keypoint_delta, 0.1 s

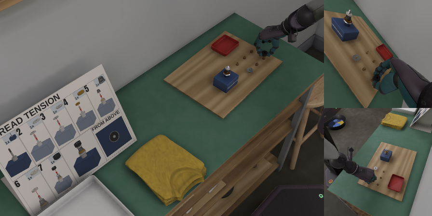R 408 1144 1263, 0 100 0, -93 0 38, 15, tips 15 32 124, 24 61 126, 6 61 125, -10 43 56, -22 42 51. Base. Camera 1186, 0 76 65, 100 0 0

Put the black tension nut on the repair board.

R502504500487500505513500495t502520493i498487496m500492497r500499500l501500500 B500500500
